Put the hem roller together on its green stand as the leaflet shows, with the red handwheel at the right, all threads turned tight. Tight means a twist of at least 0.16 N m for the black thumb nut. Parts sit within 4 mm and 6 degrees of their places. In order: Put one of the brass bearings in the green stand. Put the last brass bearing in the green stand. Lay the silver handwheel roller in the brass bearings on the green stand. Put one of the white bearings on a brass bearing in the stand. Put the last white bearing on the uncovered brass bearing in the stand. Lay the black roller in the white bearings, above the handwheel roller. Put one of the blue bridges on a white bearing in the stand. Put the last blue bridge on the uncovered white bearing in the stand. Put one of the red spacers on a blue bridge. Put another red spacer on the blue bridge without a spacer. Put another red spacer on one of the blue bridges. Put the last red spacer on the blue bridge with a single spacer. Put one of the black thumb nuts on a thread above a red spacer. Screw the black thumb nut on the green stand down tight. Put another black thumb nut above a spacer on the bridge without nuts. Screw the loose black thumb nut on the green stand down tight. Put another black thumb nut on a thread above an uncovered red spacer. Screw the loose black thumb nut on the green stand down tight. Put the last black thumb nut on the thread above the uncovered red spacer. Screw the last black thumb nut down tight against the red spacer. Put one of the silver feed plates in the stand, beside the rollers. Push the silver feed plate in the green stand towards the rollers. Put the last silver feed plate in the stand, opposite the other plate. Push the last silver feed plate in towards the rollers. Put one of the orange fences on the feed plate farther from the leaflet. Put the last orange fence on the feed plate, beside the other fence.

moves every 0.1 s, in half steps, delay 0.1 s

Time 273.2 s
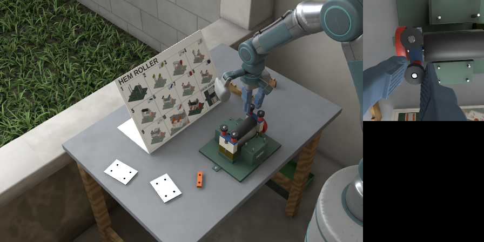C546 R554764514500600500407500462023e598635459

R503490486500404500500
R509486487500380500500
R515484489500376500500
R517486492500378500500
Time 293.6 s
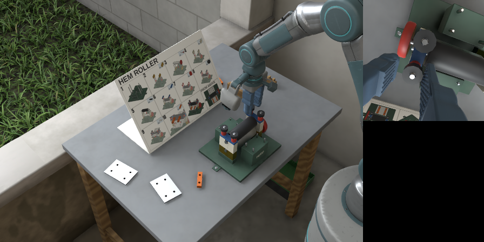C546 R555765513500600500433500426035e598635458

R515480489500380500500
R517488495500376500500
R518496500500376500500
R518498505500376498500
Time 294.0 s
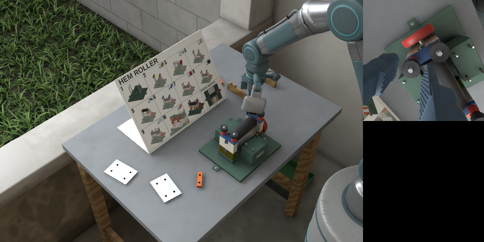C546 R557762511499600501503501400035e600633456

R517498506501376498500
R513498509501378498500
R510500513500378500500
R506506515500376500500
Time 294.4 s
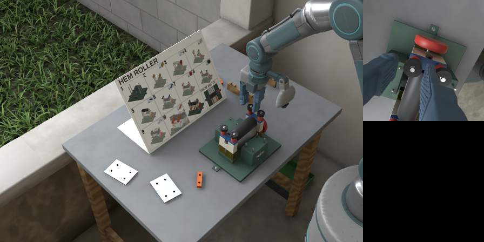C546 R560762513500600500580501440035e602633456

R503512516502376499500
R503516514502386500500
R502510508502426500500
hold
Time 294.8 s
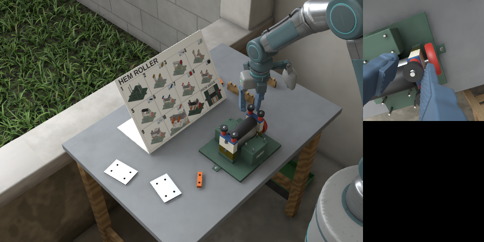C546 R561764516500600500597500523035e601635459

hold
hold
R497498497500500500465
R495498496500506500500
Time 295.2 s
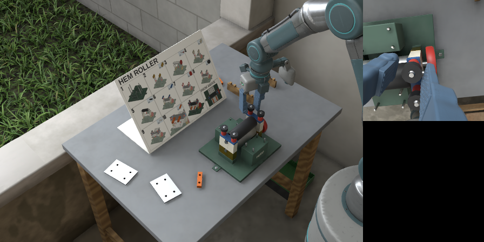C546 R561765517499600501594500535035e601635460

R496498494500534500500
R501498492500566500500
R501498490499582502500
R499498490500586502500
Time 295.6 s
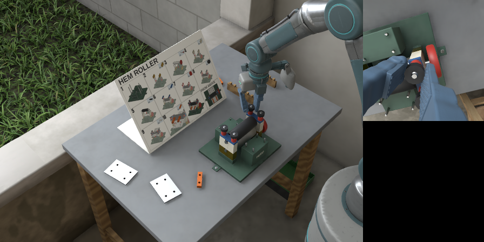C546 R560765516500600501599500512023e600635459

R500498490500586502500
R498498490500584502500
R497498491499584503500
R495498491499584503500
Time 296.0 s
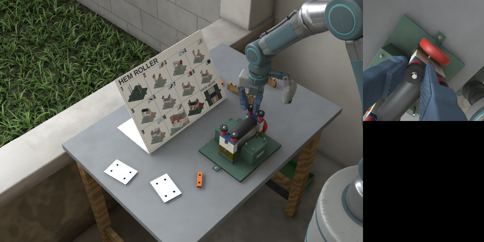C546 R560765514500600501588500452023e600634458

R494498492500586503500
R496498493500584503500
R503498500500470500500
R505498503
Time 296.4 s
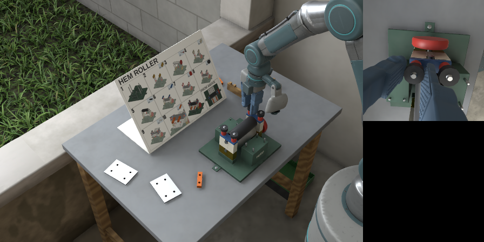C546 R558765513499600501546501411025e600634458

hold
hold
hold
R501498499503506500500
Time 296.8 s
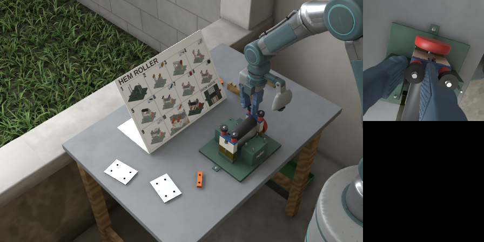C546 R559765513500600500568500427023e600635458

R501498499503510500500
R501498499500510500500
hold
hold
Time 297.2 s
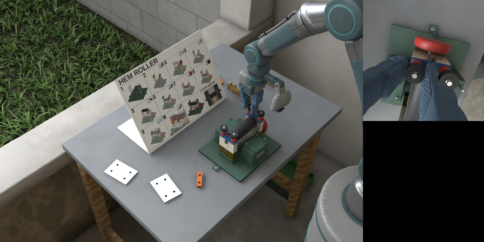C546 R559765513500600501565500424023e600634458

R504496498502502501510
R507496498502502501509
hold
hold
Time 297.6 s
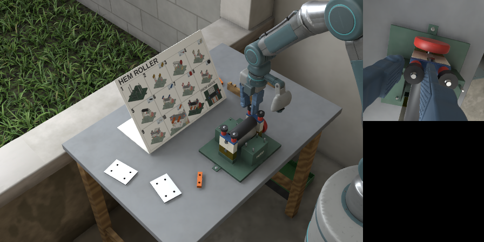C546 R559765513500600501565501424032e600634458

hold
hold
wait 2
R500470497500498500500
R495444496500494500540
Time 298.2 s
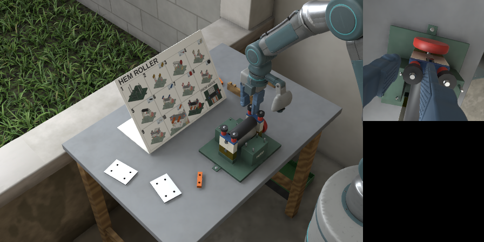C546 R559765513500600501565501424032e600634458

R468444494503482497540
R436466492504470493540
R402494484504456490540
R382514473505448490522
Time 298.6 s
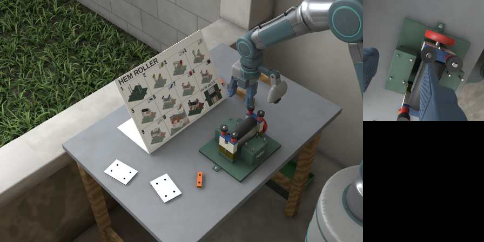C546 R550756512503600503576500435072e599632453

R378528461507444489500
R382532452508444490500
R388538442510444493500
R392542434511444494500
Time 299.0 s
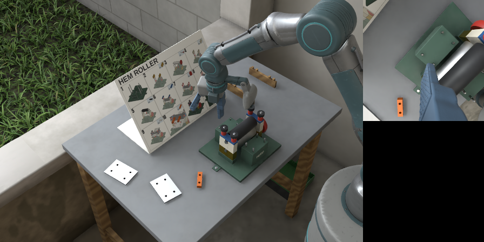C546 R525762504509599510595495470081e583640452

R399544426511444495500
R404546422512444496500
R413548415512444497500
R420550410512444499500
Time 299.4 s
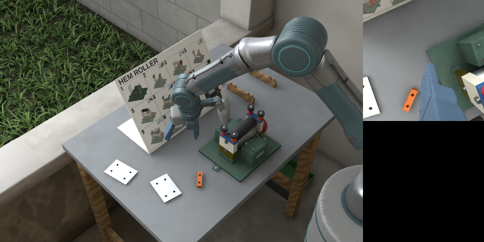C546 R504771488507597521599490509081e568648445

R431550409512446500500
R442548413510450501500
R460544430508460501500
R476538451505470503500
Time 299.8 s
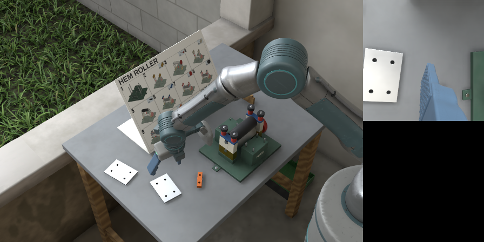C546 R490782470499595531589486544081e558654434

R491522475503484502500
hold
R503496499499500502500
hold
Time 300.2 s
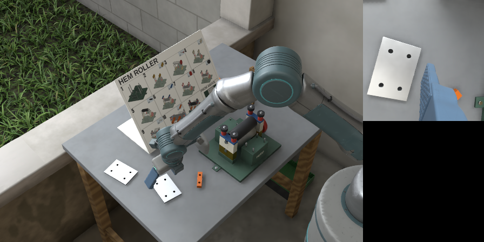C546 R487786465496594533584486552081e554657430

hold
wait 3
R503496502
hold
hold
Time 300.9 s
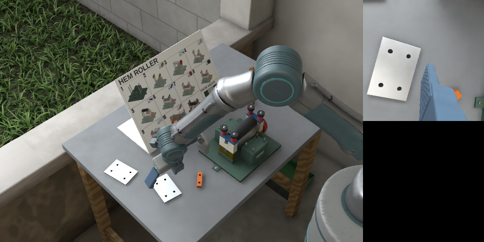C546 R487786465495594532584486552081e555657431

hold
R502520497
R502542497
R501548496
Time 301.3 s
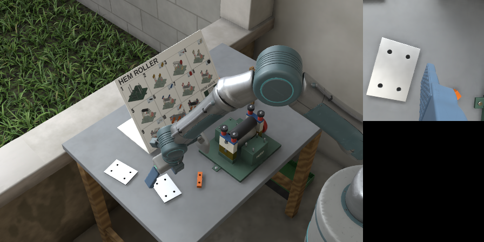C546 R487788466495594532584486552081e554657431

R499534497500498500500
R499522497
R501516498
R501510498
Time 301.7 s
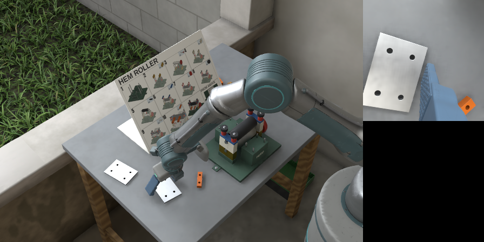C546 R487796465495595532584486553081e550663431

hold
hold
R503498499500500500460
R503498499500500500460
R503498499500500500460
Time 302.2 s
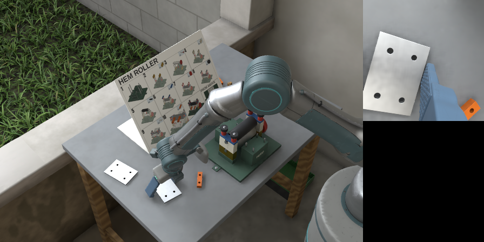C546 R487798465495595532584486553081e549664431

R503496499500500500460
R506500502500500500460
R503500502500500500490
R503500502501500498490
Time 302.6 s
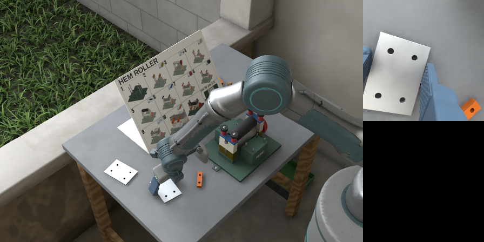C546 R487798465495595532584487553066e550664431

R502500501501500498490
R503500499
hold
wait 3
R506472509500510500500
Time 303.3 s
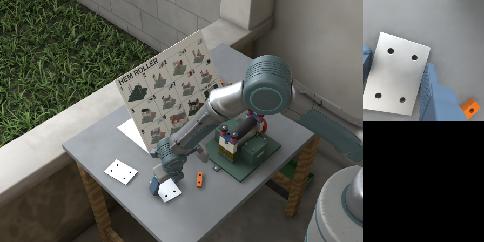C546 R487798465495595532584486553066e550664432

R509446523500520500500
R519426552502536501500
R534428577500548500500
R549432592500554500500
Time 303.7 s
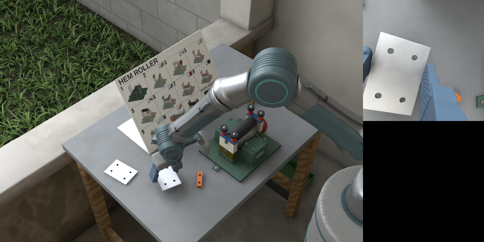C546 R489787472501594533592486536066e553660433

R560438594500556500500
R570442590502556500500
R579448582502556500500
R589450574500556500500
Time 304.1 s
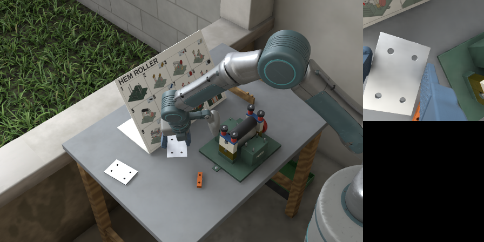C546 R502775491513595529599487497066e560655443

R596452566500556500500
R605456558500556500500
R611462549501556498500
R612468536501554497500
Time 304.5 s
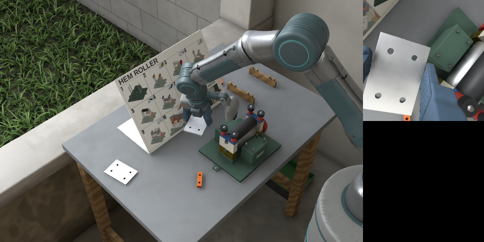C546 R522767505523595521590488458066e570648451

R606476523500550500500
R586490512500538500500
R561502504500528497500
R531506499500514497500
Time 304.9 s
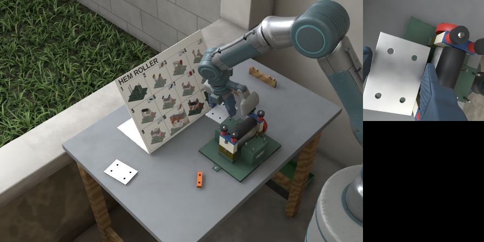C546 R541763509529595513572488432066e580643455

hold
hold
hold
hold
R501526499499502501500
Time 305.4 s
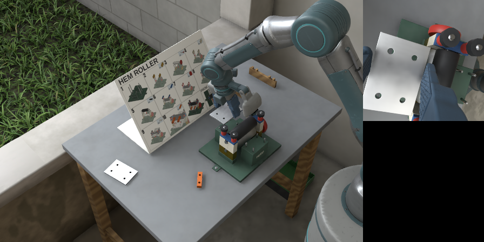C546 R544764509530595512569487429066e581643456

R501550499
R501554499
R501538499
R501522499
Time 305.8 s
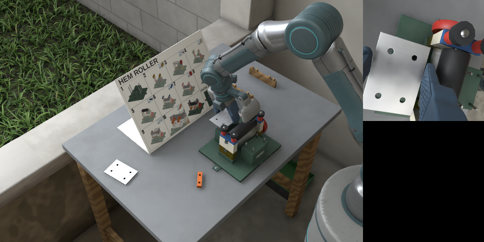C546 R543772509531595511568486428066e578647458

R503514500
R501508499
R501506499500500500510
R501500499500500500506
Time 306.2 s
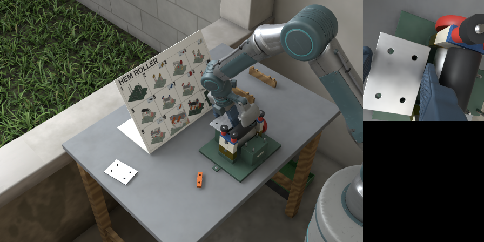C546 R543777509530595511568486428066e576649460

R503498500
hold
hold
hold
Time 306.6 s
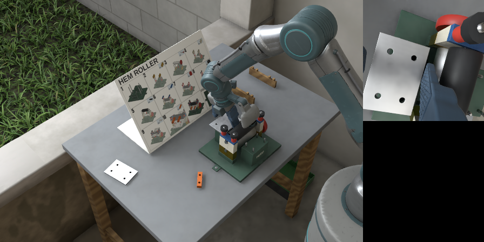C546 R543777509530595511568486428072e576649460

R501488499
R500480500
R492480506499500507500
R479488516497500511460
R463490531494500520460
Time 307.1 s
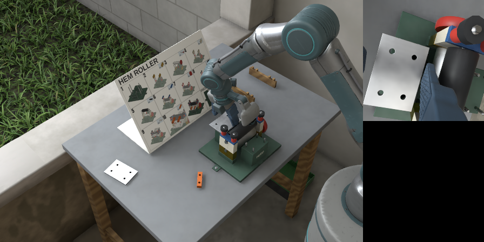C546 R543775510529595511569487428072e577648459

R448492541492500526460
R442498547490502530500
R442504544490502530472
R455510537492502526500
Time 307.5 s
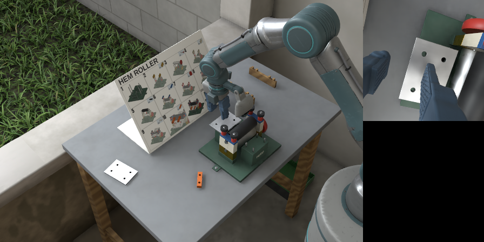C546 R532774517513599505570494429033e578650464

R471512525496500518500
R487518510499500510500
R499520499
R507516493
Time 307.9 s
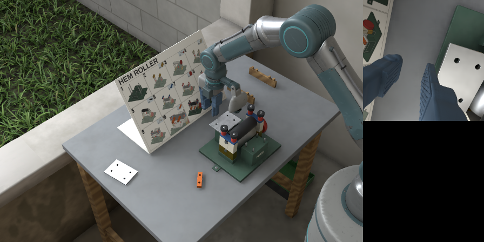C546 R525777523500600501570500428030e578654469

R510506490
R511498489
R510496490
R510498490
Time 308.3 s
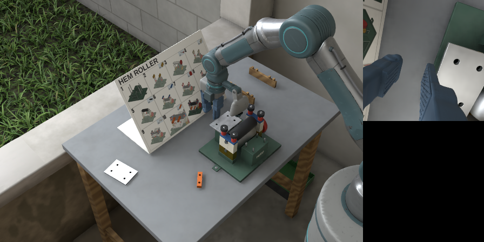C546 R527779522500600501570501428030e578654469

R510498490
hold
R506496494
R506498497
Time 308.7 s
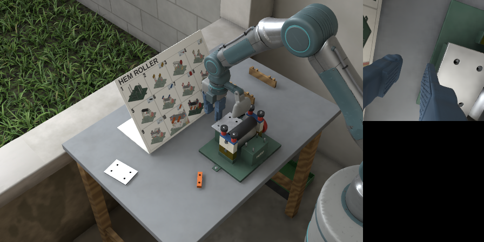C546 R528779520500600501570501428030e579652468

R506498497
R500496500
R496492504
R494484506
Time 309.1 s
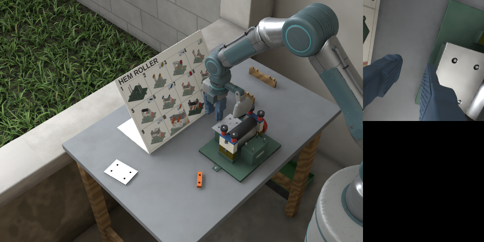C546 R529779520500600501570501428030e579652468

R494476506
R497480503
hold
hold
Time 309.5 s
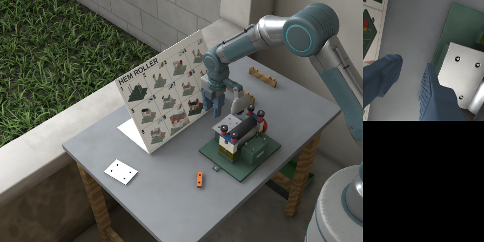C546 R527776521500600501570501428030e580652468

hold
hold
R490484493500492500500
R471472486500480497540
R438476472503460494540
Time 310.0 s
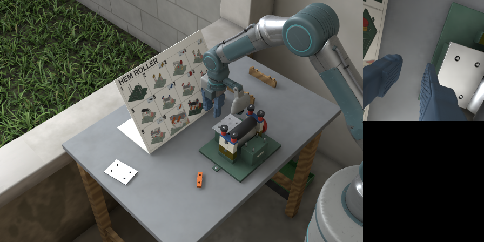C546 R527775521500600501571500430030e579651467

R407492457505442490540
R386504447509430488540
R381508445510426489534
R380510445512426493500
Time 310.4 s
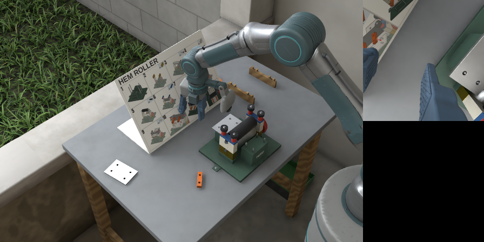C546 R509773513506600505592497461070e569656462

R379512446511426495500
R378514446512424496500
R378518446514424498500
R378518447514426500500
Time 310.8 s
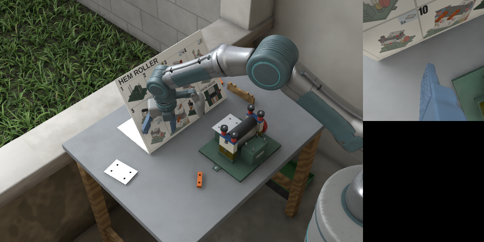C546 R483776502506599516599492514080e555667453

R380520447514426502500
R382524451513428506500
R392528455512432507500
R418528465511446506500
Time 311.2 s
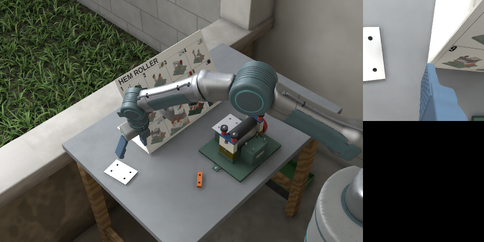C546 R458781491495596526578488562080e544680445

R447528477508462506500
R474516490504480505500
R493504497501492504500
hold
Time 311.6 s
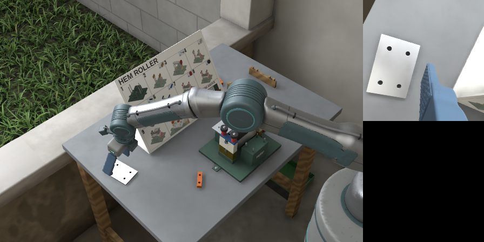C546 R445787485485595528557485581080e539689442

hold
hold
hold
R501518502
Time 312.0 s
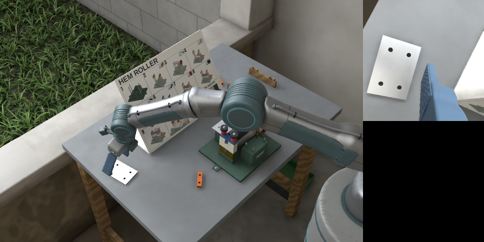C546 R444786485483595528556486581080e540689442

R498538501
R500546500
R501534497
R502524496
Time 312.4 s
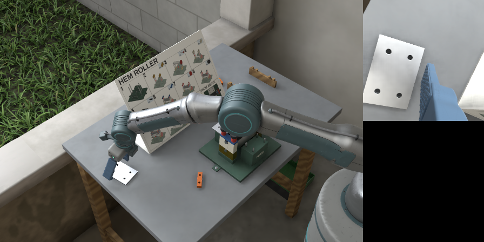C546 R444794485484595528556486581080e538694442

R501516494
R501508497
R502502499
hold
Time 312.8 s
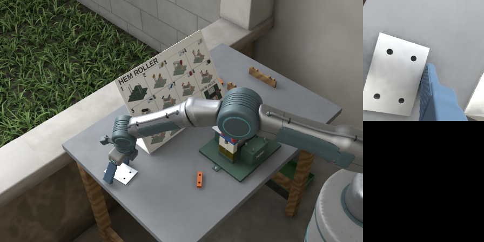C546 R443798484483595528556486581080e537696442

hold
R503496498500500500460
R503496498500500500460
R503498498500500500460
hold
